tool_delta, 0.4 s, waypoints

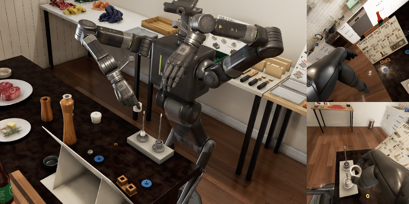R -22 819 1312, 48 86 16, 31 0 -95, 18, tips 16 24 124, 17 69 125, 6 45 63, -10 43 56, -22 42 51. L 113 565 1083, 0 100 0, 68 0 73, 96, tips 15 12 123, 21 -106 124, 4 -106 125, -13 -107 122, -28 -104 102. Base. Camera 1056, 3 52 85, 100 -7 0

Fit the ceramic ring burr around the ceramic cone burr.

R521500523500500500485t501521494i502480494m500500500r500500500l500500500 L500500500 B500500500
